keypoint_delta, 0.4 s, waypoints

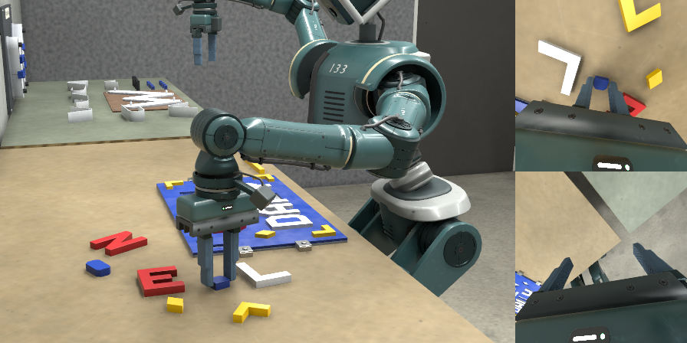R -146 192 2023, 0 100 0, 25 0 97, 110. L -58 402 977, -1 100 0, -81 -1 -58, 28. Base. Camera 422, 0 25 97, 100 0 0

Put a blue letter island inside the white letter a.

R500500500501499499497501500 L499496500510500506494500494 B500500500
